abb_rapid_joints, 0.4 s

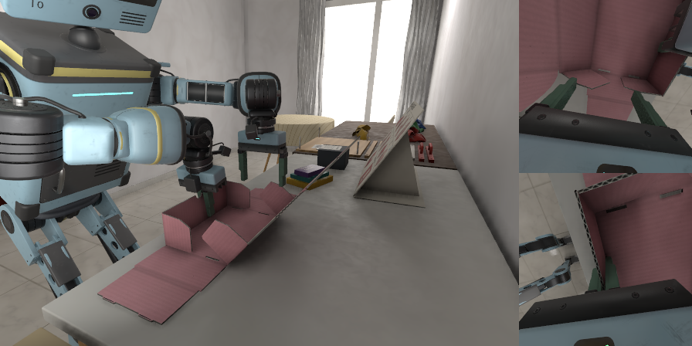R joints 109 14 -94 100 80 -75 -3, 444 35 22, 1 18 -98, 100 -2 1, 3. L joints 114 27 -84 88 84 -93 -31, 556 121 98, 2 0 -100, -100 4 -2, 99. Torso joints 383. Base. Camera 865 -517 331, -43 86 -30, 90 44 0
T_ROB_R: MoveAbsJ [109.3,14.2,-94.3,99.7,79.9,-75.0,-2.6], vmax, fine, tool0;
T_ROB_R: g_MoveTo 2.7;
T_ROB_L: MoveAbsJ [113.6,26.5,-84.0,88.0,84.3,-93.2,-31.3], vmax, fine, tool0;
T_ROB_L: g_MoveTo 99.3;
Set_torso [383.1];
Set_base [0.0,0.0,0.0];

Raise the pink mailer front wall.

T_ROB_R: MoveAbsJ [108.4,14.0,-94.9,98.8,79.7,-74.5,-2.0], vmax, fine, tool0;
T_ROB_R: g_MoveTo 0.5;
T_ROB_L: MoveAbsJ [112.4,29.2,-85.0,94.9,85.0,-92.7,-26.9], vmax, fine, tool0;
T_ROB_L: g_MoveTo 65.2;
Set_base [0.0,0.1,0.0];
